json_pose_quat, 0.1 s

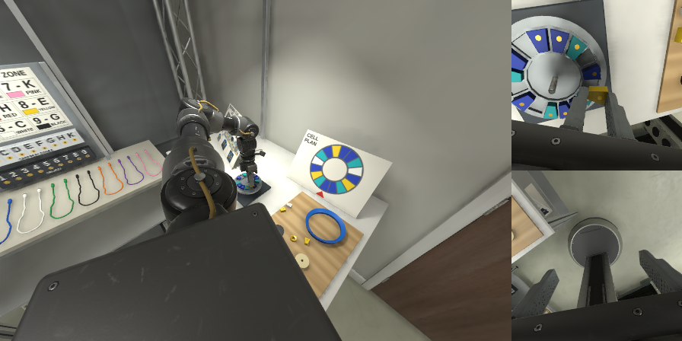R 304 -88 332, 0 0 -100, 0 -100 0, 110. L 301 660 100, -1 -21 -98, -3 -98 21, 24. Base. Head 67 41. Camera 83 79 720, 29 69 -66, 92 -39 0
{"right": {"position": [0.304, -0.088, 0.332], "rotation": [0.000, -1.000, 0.001, 0.000], "gripper": 0.110}, "left": {"position": [0.301, 0.660, 0.100], "rotation": [0.106, 0.994, -0.015, -0.003], "gripper": 0.024}, "base": [0.000, 0.000, 0.000], "head": [1.170, 0.718]}

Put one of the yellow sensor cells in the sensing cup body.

{"left": {"position": [0.301, 0.662, 0.096], "rotation": [0.105, 0.994, -0.018, -0.003], "gripper": 0.017}}
